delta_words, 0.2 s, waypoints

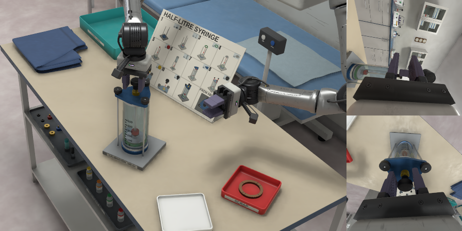R -66 910 1383, 0 100 0, -96 0 26, 38. L 169 932 1307, -77 0 -64, 0 -100 0, 26. Base. Camera 1191, 4 59 80, 100 -6 0

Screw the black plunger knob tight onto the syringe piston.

R right 6 up 1 away 8 tipaway 0 close 1 L away 1 B500500500
